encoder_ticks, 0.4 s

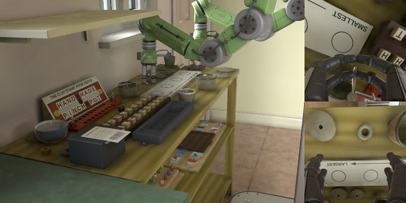R joints 9 -35 80 68 118 150 20, 423 -249 100, 0 0 -100, 0 100 0, 126, tips 18 -74 147, 18 74 147, -18 74 147, -18 -74 147. L joints -12 12 28 75 119 148 65, 543 102 63, 4 1 -100, -39 92 0, 0, tips 18 7 130, 18 -6 130, -18 -10 130, -18 10 130. Torso joints 707. Base. Camera -60 1404 453, 39 -87 -31, -91 -40 -3
2145,1655,2962,2821,3396,3752,2274,126,18,-74,147,18,74,147,-18,74,147,-18,-74,147,1908,2183,2362,2903,3401,3727,2790,0,18,7,130,18,-6,130,-18,-10,130,-18,10,130,707,0,0,2048

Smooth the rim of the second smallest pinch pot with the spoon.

2145,1656,2961,2821,3396,3752,2274,126,18,-74,147,18,74,147,-18,74,147,-18,-74,147,1890,2108,2425,2938,3344,3794,2751,0,18,7,129,18,-5,129,-18,-8,129,-18,7,129,707,0,0,2048
